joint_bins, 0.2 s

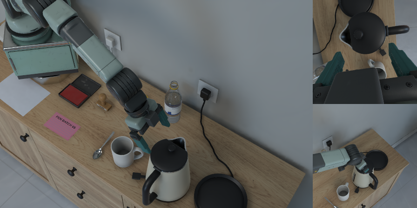R joints -24 53 15 59 -1 48 -16, 581 369 280, 19 34 -92, 74 -67 -10, 94. Camera 1202 280 1309, -58 9 -81, 15 99 0

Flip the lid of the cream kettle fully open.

127 129 128 128 128 125 128 236
